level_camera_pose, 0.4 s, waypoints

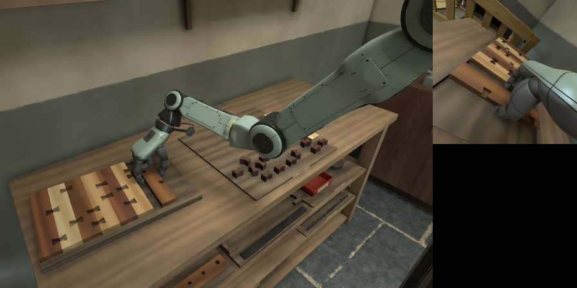R -221 612 716, -3 100 -5, -83 -5 -56, 34, tips 19 20 149, 20 93 150, 8 52 83, -13 49 73. Base. Camera 649, 0 56 83, 100 0 0
R445653429497600495417495444034t500500500i500500500m500500500r500500500 B500500500

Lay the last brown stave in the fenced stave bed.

R444650429482597484420476445034m500501506r500500506
